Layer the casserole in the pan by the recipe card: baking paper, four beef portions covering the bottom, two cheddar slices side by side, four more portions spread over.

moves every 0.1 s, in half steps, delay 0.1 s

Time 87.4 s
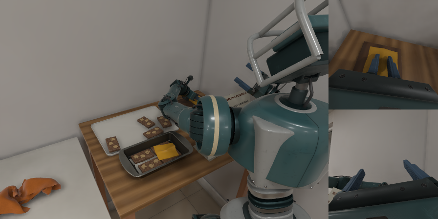C532 R589588473423454545561472574110e645670401 L561662545571557541551499414023e510623449

L498524499497500503494
hold
L499524497497500503494
hold
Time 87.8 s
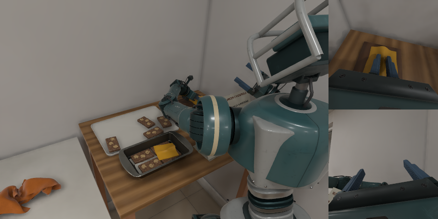C532 R589588473423454545561472574110e645670401 L561662545571557541551499414016e511623449

L499524497496500505496
hold
L499524497497500503497
hold
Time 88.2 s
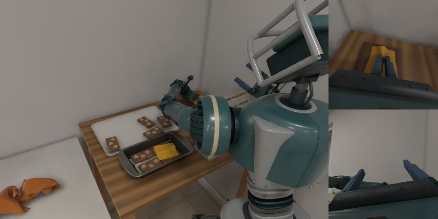C532 R589588473423454545561472574110e645670401 L561662545571557541551499414010e510622449

L496524499496500505497
L496524499496500505500
L497524497
hold
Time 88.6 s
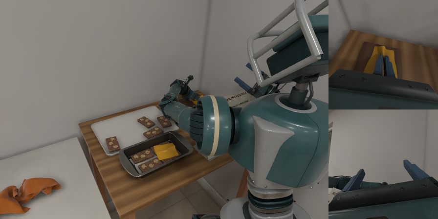C532 R589588473423454545561472574110e645670401 L561662545571557541551499414005e511622449

hold
hold
L496494499
L496464499497500503500
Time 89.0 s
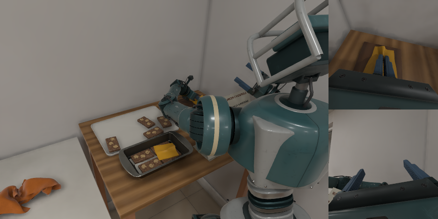C532 R589588473423454545561472574110e645670401 L561662545571557541551499414004e510623449

L499432497
L496422488
L484434467500500500497
L469450442
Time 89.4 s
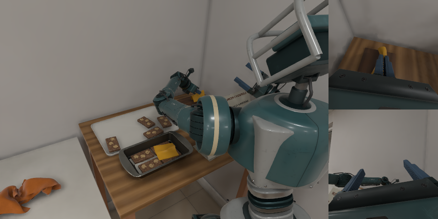C532 R589588473423454545561472574110e645670401 L560649543570559541551499414004e504618448

L458474420
L455492406500500500504
L453500400
L451500400
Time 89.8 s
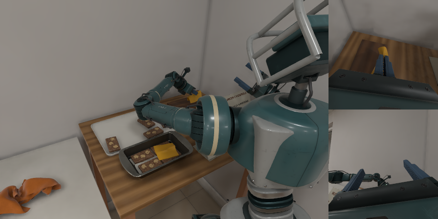C532 R589588473423454545561472574110e645670401 L551644526569560542552500415004e485617436

L452500402
L450502402
L450502402498500499500
L451500400
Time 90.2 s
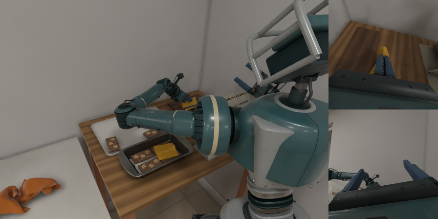C532 R589588473423454545561472574110e645670401 L540644505569560542552500415004e469614418

L452500402
L448500401
L449500404
L449500404500500500500
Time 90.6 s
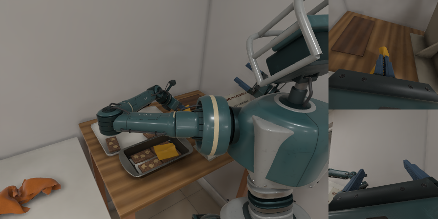C532 R589588473423454545561472574110e645670401 L530644484568560542552500415004e459606397

L448500401
L448500401e504422406
L448502401499498502500e514430405
L449500404e523442406
